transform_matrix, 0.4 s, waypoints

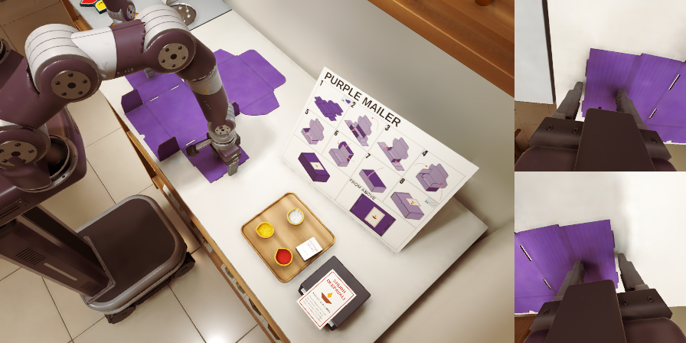R 428 -245 15, 0 7 -100, -1 -100 -7, 63. L 435 241 15, 1 -6 -100, -1 -100 6, 64. Base. Camera 167 -734 917, 30 39 -87, 78 -62 -1
right matrix: 1.000 -0.012 -0.004 0.428 -0.012 -0.998 0.066 -0.245 -0.005 -0.066 -0.998 0.015; gripper: 0.063
left matrix: 1.000 -0.012 0.006 0.435 -0.012 -0.998 -0.059 0.241 0.006 0.059 -0.998 0.015; gripper: 0.064
base: 0.000 0.000 0.000

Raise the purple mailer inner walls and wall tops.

right matrix: 1.000 -0.011 -0.005 0.429 -0.011 -0.998 0.068 -0.235 -0.006 -0.068 -0.998 0.017
left matrix: 1.000 -0.013 0.004 0.436 -0.012 -0.998 -0.062 0.230 0.005 0.062 -0.998 0.015; gripper: 0.063
